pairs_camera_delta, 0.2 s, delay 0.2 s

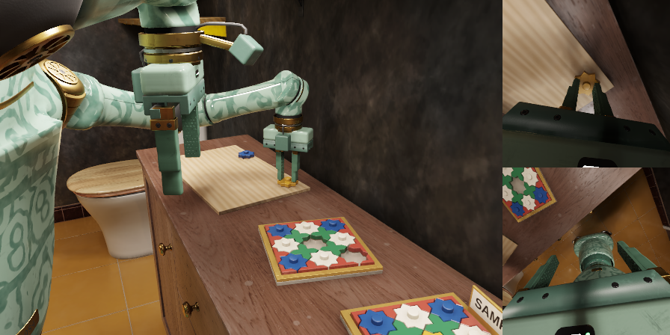R -82 -4 488, 2 93 36, -4 36 -93, 110. L 90 19 998, 2 93 36, 91 13 -40, 25. Base. Camera 1169, -3 -93 -36

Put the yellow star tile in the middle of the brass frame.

R: position x=+0 y=+0 z=+0 | L: position x=+0 y=+0 z=+0 rotation rx=+0.3 ry=+0.0 rz=-0.1 grip=-25 | base forward=+0 left=+0 turn_left=+0.0
